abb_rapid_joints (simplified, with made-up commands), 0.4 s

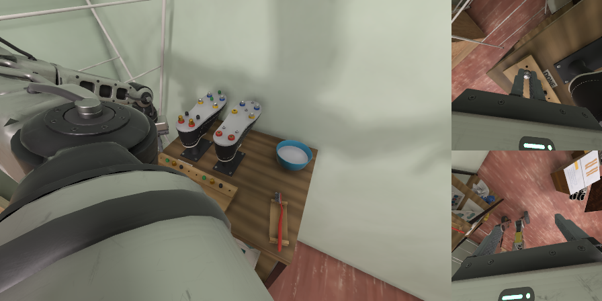R joints -27 136 23 117 -57 63 -140, 379 -270 263, 0 0 -100, 0 -100 0, 110. L joints 77 120 -110 97 -86 58 -133, 133 612 70, 0 0 -100, 95 -30 0, 12. Torso joints 473. Base. Head 58 44. Camera 84 69 530, 38 61 -70, 85 -53 0
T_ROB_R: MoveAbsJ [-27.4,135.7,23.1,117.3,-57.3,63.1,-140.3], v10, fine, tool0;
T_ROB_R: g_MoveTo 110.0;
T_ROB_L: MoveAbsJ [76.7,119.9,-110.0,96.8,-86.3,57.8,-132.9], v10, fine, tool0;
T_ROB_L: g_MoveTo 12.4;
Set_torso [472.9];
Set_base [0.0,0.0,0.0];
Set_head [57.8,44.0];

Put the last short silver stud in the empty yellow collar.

T_ROB_R: MoveAbsJ [-27.6,135.7,23.0,117.4,-57.5,62.9,-140.2], v10, fine, tool0;
T_ROB_L: MoveAbsJ [74.2,124.7,-98.1,100.9,-84.8,67.5,-93.2], v200, fine, tool0;
T_ROB_L: g_MoveTo 0.0;
Set_torso [474.2];
Set_base [-0.2,0.1,0.0];
